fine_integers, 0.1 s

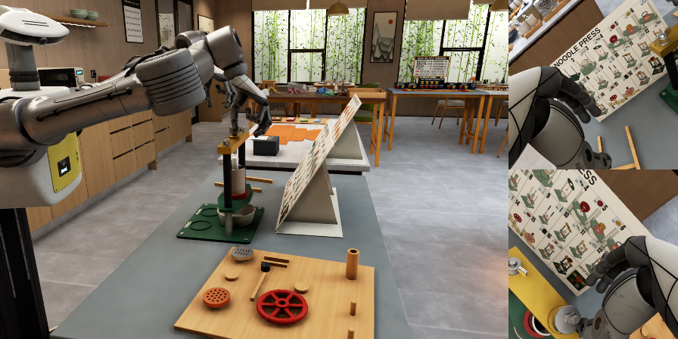R 617 -14 298, -26 2 -97, 96 -6 -26, 43, tips 14 23 134, 26 83 135, 6 83 135, -11 43 71. L 554 303 332, 0 0 -100, -94 34 0, 49, tips 13 -18 134, 25 -83 136, 7 -84 135, -11 -43 71. Base. Camera 509 -1040 492, 12 95 -29, 99 -13 -1
61696,-1366,29751,-21425,-20129,2632,4346,1411,2331,13387,2552,8298,13539,646,8296,13484,-1067,4330,7100,55352,30339,33221,-18082,25656,-12,4868,1326,-1836,13431,2532,-8284,13577,670,-8364,13536,-1068,-4338,7094,0,0,0

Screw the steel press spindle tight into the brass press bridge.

60693,-148,29670,-21399,-20107,2643,5089,1303,1537,13391,2550,8302,13536,643,8301,13481,-1091,4326,7098,55314,30261,33273,-18081,25649,-3,4839,1307,-1780,13430,2534,-8270,13576,667,-8372,13561,-1083,-4390,7044,16,2,-5
